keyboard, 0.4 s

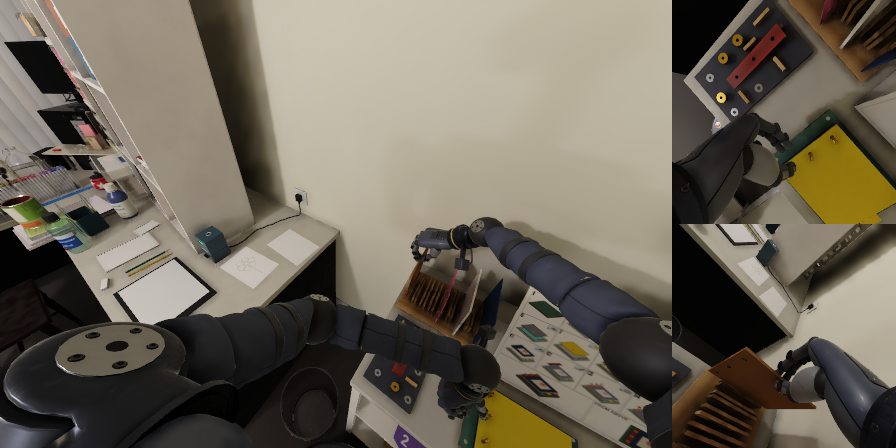R 275 545 484, 5 98 19, -82 -7 57, 0, tips 15 40 125, 23 55 125, 6 55 126, -10 42 57, -22 42 51. L 321 669 124, 57 70 -43, 52 -71 -48, 19, tips 15 -30 125, 24 -64 125, 6 -65 126, -10 -40 66, -21 -39 59. Base. Camera 739, 0 64 77, 100 0 0

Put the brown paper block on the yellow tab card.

R> r100 s3 L> a27 r81 w26 i20 e5 l10 x3 index 0 1 0 middle 0 2 0
